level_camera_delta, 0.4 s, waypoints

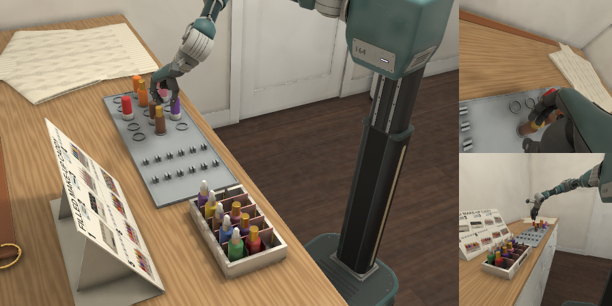R -180 748 1257, 1 100 1, -92 0 40, 27, tips 15 26 124, 23 67 125, 6 68 126, -10 40 66, -22 39 60. Base. Camera 913, 1 60 80, 100 -2 0

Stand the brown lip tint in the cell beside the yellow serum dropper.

R468533561499501501501t500500500i500501500m500500500r500500500l500500500 B500500500
